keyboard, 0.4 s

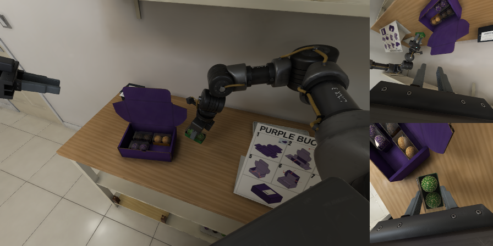R 49 548 471, -20 97 15, 55 -2 84, 45. L -356 252 384, 74 53 41, -49 0 87, 28. Base. Head -24 46. Camera 672, 0 72 69, 100 0 0

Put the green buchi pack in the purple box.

R> a91 f4 s14 k1 q14 l1 x2
